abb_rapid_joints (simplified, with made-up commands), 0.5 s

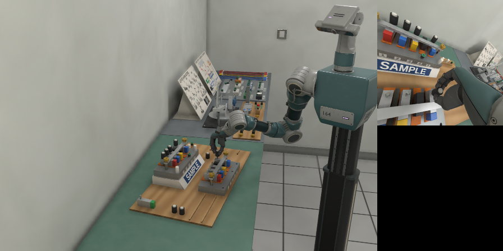R joints -27 14 40 130 -9 -101 66, 199 -493 113, -2 -3 -100, -15 -99 3, 14, tips 16 33 124, 23 61 125, 6 62 125, -10 43 56, -22 42 51. Torso joints 842. Base. Camera 1581 572 959, -69 -62 -38, -67 74 -1
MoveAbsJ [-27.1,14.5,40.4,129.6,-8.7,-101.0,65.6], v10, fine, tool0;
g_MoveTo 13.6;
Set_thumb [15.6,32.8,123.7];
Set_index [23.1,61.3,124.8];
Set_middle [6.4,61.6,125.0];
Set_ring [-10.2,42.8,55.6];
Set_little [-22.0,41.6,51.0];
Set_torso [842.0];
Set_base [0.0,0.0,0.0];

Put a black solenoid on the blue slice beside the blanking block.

MoveAbsJ [-27.6,13.2,39.5,128.0,-9.7,-98.2,66.4], v40, fine, tool0;
g_MoveTo 0.0;
Set_thumb [16.6,42.8,120.7];
Set_index [22.1,55.3,122.8];
Set_middle [5.4,56.6,123.0];
Set_ring [-10.5,42.3,56.0];
Set_little [-21.3,40.8,51.9];
Set_base [0.0,0.1,0.0];
